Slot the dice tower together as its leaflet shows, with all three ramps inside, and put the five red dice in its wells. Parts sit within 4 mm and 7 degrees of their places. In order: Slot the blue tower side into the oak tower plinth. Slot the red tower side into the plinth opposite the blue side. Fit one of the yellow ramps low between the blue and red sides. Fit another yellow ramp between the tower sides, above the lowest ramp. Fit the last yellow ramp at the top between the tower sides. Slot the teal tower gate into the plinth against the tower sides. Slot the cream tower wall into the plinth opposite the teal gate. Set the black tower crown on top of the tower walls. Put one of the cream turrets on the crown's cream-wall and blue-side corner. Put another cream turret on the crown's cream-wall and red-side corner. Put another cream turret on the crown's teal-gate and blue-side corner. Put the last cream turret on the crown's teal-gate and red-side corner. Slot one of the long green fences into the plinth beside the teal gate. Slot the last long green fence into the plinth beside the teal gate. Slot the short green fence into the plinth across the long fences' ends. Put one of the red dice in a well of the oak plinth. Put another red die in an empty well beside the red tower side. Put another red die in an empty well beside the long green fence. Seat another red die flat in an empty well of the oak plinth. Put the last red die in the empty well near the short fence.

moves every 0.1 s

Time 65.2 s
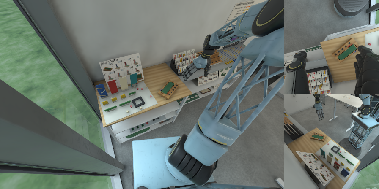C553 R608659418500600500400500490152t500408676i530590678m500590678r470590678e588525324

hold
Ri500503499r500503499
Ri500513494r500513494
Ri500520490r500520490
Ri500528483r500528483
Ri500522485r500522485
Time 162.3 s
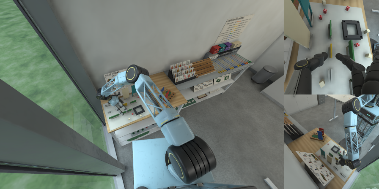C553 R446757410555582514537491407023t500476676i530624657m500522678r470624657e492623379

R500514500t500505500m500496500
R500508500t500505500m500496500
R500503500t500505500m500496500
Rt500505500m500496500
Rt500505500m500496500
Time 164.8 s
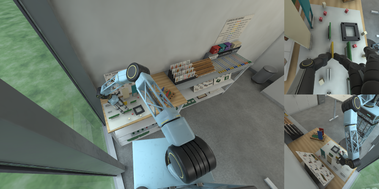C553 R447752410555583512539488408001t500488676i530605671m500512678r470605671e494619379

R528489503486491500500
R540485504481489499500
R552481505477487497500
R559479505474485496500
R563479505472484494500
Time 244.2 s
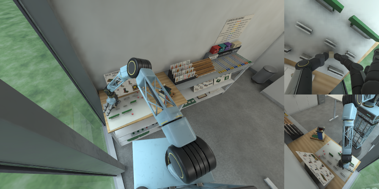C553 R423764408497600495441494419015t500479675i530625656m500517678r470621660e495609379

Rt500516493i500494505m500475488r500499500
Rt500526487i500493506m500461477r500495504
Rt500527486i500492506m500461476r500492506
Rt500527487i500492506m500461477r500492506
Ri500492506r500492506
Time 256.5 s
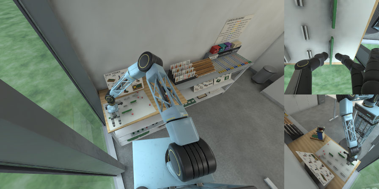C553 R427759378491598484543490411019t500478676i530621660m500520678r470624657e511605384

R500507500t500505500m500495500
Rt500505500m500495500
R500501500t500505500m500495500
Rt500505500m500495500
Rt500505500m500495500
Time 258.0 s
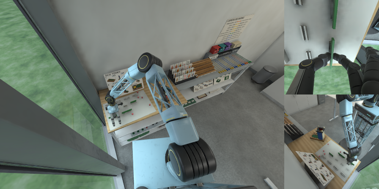C553 R427759378491598484544490411000t500488675i530606671m500510677r470608669e511606384

R500481500i500493504r500492505
R501482500i500494503r500492504
R501489500i500495502r500491504
R500494501
Ri500496502r500496502
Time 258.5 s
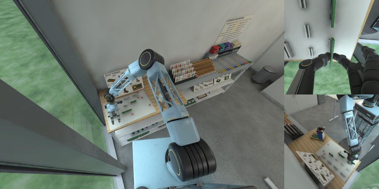C553 R427753378491598485544490411000t500488675i530598675m500510677r470596675e513601384

hold
hold
R506494502
R512488504
R521479510e519478499
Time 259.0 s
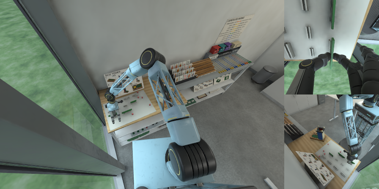C553 R429750379491598485544490411000t500488675i530595676m500510677r470595676e516598384

R528473514e527475499
R536465521e539472500
R541462525e548474500
R544460530500499500500e551476499
R543461532499497499500
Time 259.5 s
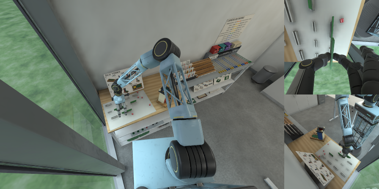C553 R446733389491598485544491411000t500488675i530595676m500510677r470595676e534585383

R542462535499495499500
R543464536499494500500
R543465538500494500500
R543466538499494500500
R542468539499493499500
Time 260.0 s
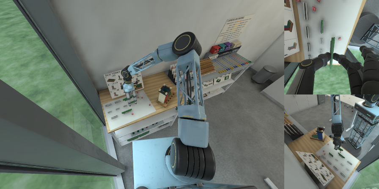C553 R468715407492598484553490416000t500488675i530595676m500510677r470595676e558578381

R543470541499493499500
R544471542500494500500
R544473543500494500500
R545476543500494500500
R545480543499494499500
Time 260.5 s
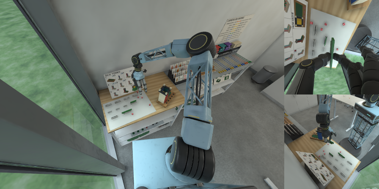C553 R489701428494598483562490422000t500488675i530595676m500510677r470595676e574577378

R547483543499494499500
R549486543500494499500
R550491542500494500500
R551497541500493500500
R553504539500493499500
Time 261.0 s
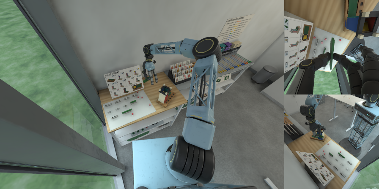C553 R514694450496598481570489430000t500488675i530595676m500510677r470595676e583584378

R554511536500493499500
R555518531501493499500
R555526526501493499500
R553534519501494499500
R550541512500496499500
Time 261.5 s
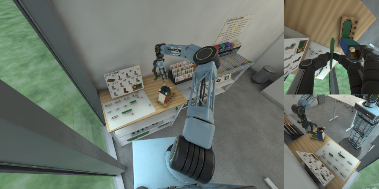C553 R542704465499598480578489439000t500488675i530595676m500510677r470595676e590597380

R547546505
R542550499501499500500
R538554494
R533556490e516525497
R527555488
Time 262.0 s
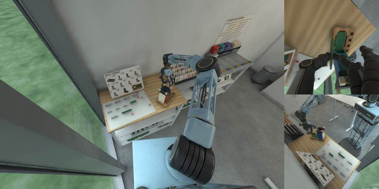C553 R562730464499598480580489441000t500488675i530595676m500510677r470595676e598612379

R520552487
R513544487
R506536490
R502524493
R500515496
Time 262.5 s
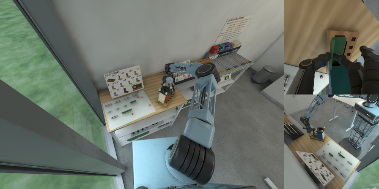C553 R569750459499598481580489441000t500488675i530595676m500510677r470595676e602622379

R500507498
hold
hold
R500500500
hold
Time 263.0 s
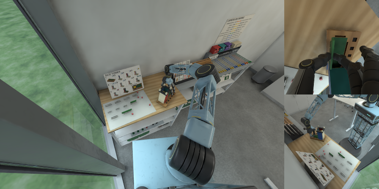C553 R569753458499598481580489440000t500488675i530595676m500510677r470595676e602623379

hold
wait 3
R499500499
R498501497
R497502496
R497502496
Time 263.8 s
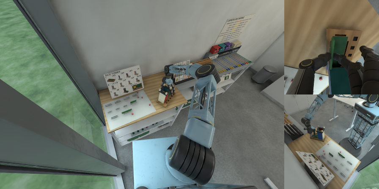C553 R568753457500598481580489440000t500488675i530595676m500510677r470595676e602623379

R497502497
R498503498
R499505499
R500506500
R500506500
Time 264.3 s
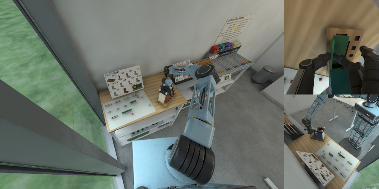C553 R567755456500598481580489440000t500488675i530595676m500510677r470595676e602624379

R500506500
R500506500
R500506500
R500506500
R500506500
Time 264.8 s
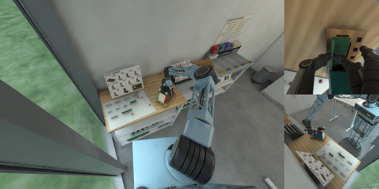C553 R567758457499598481580489440000t500488675i530595676m500510677r470595676e602626379

R500506500
R500505500
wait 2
Rt500522489m500464479
Rt500508497m500485494
Rt500499500m500499500
Rm500501500
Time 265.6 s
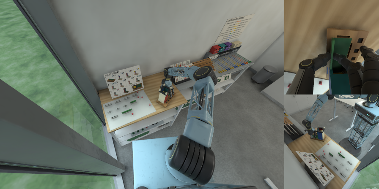C553 R567760457500598481580489440002t500487675i530595676m500512678r470595676e601628379

R499501499t500500499
Rt500500499m500500499
Rt500498499m500501499
R500499500t500493500i500508496m500506499r500509496
R500491500t500487501i500517491m500511500r500519490
R500481502t500487501i500519489m500512500r500520488
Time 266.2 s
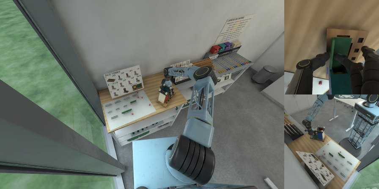C553 R567759456500598481580489440014t500481675i530603673m500518677r470603672e602627379

R497468508t500492501i500515490m500508501r500516489
R493460516i500510492r500513490
R485451523i500510492r500509493
R478446523t500499500i500508493r500506495
R468444517
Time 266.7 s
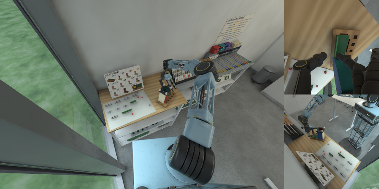C553 R562738464499598481580489440029t500473676i530623658m500526678r470623658e597617380

R462446508
R454452495
R449460484i500503497
R446471474i500503497e486466498
R444480467
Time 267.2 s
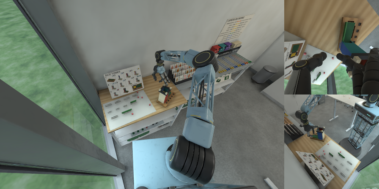C553 R539716461500598481579489440030t500472676i530619662m500526678r470624657e590601381

R445491461i500503497
R446498458i500503497
R447505457i500503497
R448510456499501500500i500503497
R450515456500506500500
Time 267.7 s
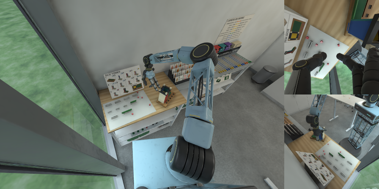C553 R512715440500598481579488440030t500472676i530616664m500526678r470624657e582591381

R451519455500513501500i500505496
R452523456500519501500
R453525456500523502500
R454528457500525501500i500505496
R455530458501523501500i500504496
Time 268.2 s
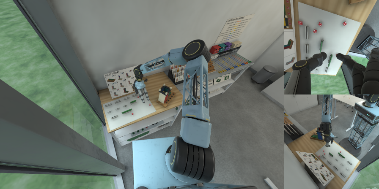C553 R488727418494598483556489418030t500472676i530621660m500526678r470624657e571588383

R455533460501515501500
R456534461500507501500i500504496
R459535463
R462535467
R468532472
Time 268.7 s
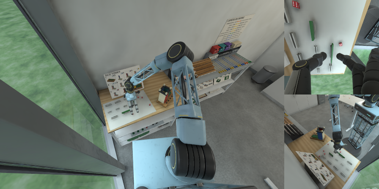C553 R466744399491598484543489410030t500472676i530621660m500526678r470624657e550594387

R475526479
R484519486e477509502
R491512492i500505496
R496506497
R499503499i500503497
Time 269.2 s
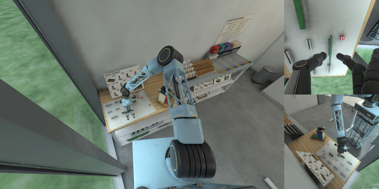C553 R459754392491598484543490411030t500472676i530624657m500526678r470624657e540599388

hold
hold
hold
hold
hold
R499505500t500503500m500496500
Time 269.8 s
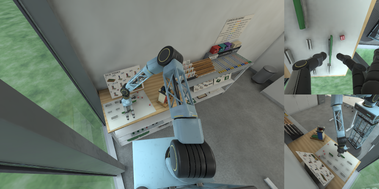C553 R458754392491598484544490411030t500472676i530625656m500526678r470624657e540599388

R499511499t500505500m500495500
R499516499m500495500
R500515500501501500500t500504500m500495500
R500511501t500504500m500495500
R500507500t500504500m500495500
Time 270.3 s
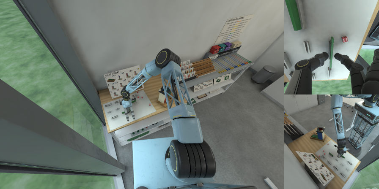C553 R458761392491598485543490410016t500478676i530625656m500518678r470624657e538603389

R500504500t500504500m500495500
Rt500504500m500495500
Rt500504500m500495500
Rt500504500m500495500
Rt500504500m500495500
